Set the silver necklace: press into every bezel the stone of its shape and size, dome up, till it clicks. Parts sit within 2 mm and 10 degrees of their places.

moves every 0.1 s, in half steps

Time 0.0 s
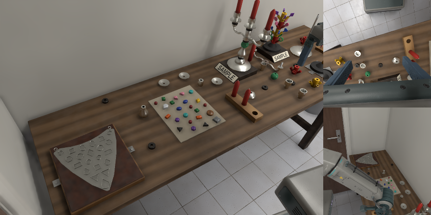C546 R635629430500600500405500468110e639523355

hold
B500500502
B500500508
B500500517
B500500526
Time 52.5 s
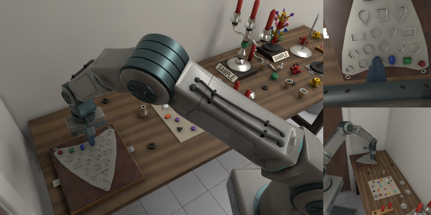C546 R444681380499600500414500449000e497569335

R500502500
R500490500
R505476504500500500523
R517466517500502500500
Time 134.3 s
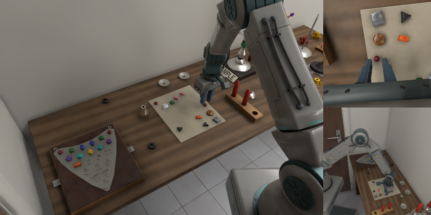C546 R549683434500600499413500450022e547556378

R500506500
R500512500
R501516498
R500516500
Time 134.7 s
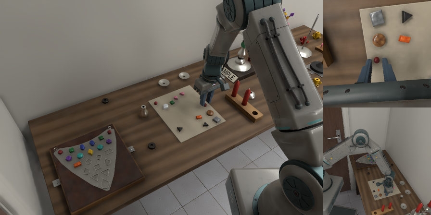C546 R549685434500600499413500450022e547558379

R500512500
R500506500
hold
hold
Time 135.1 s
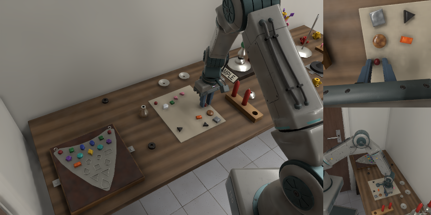C546 R549687434500600499413500450022e547559380

R500502500502500501478
hold
hold
R500500500
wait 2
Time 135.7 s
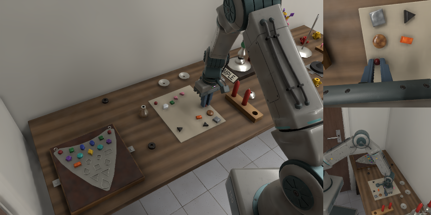C546 R549687434499600500413500450013e547558380

R500486500
R497472497e488484483
R484462487e481476472
R466458478e479470465
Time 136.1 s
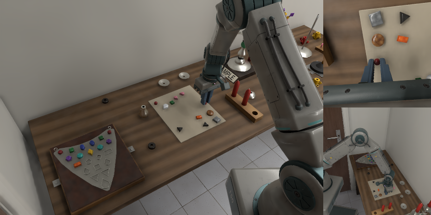C546 R548682433499600500413499450013e546555377

R446458462e471466456
R428460449498500499500e463466447
R417466440
R413470440
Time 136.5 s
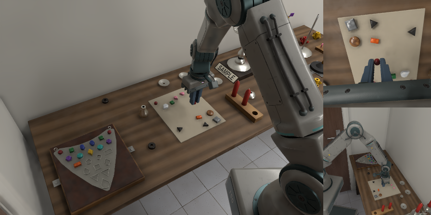C546 R534674423500600500413500450013e538548366

R413472439
R411474438
R411476438
R411480438
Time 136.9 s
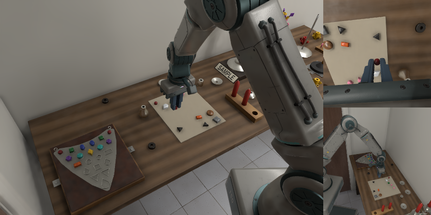C546 R514668410500600500413500450013e530544353

R410484437
R410488437
R410494437
R410498437
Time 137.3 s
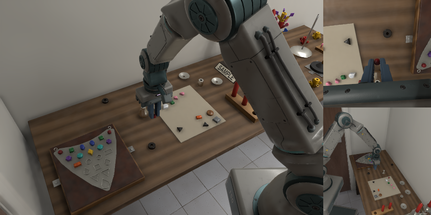C546 R494665397500600500413500450013e523543343

R408502439
R409504437500500500500
R409510437
R409514437
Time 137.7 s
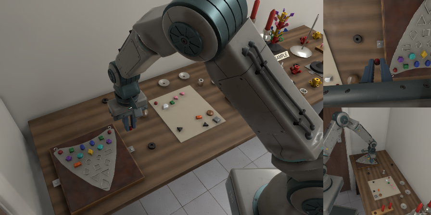C546 R475666383500600500413500450013e514546334

R410518440
R411520441
R416522442
R420524446
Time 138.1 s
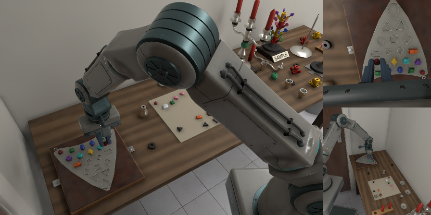C546 R455671370500600500413500450013e505554326

R436526456
R452528467
R472526480
R486522491
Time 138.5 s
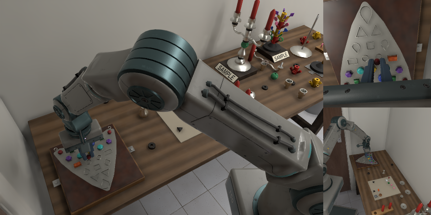C546 R444676363500600500413500450013e499561323

R497514497
hold
hold
hold
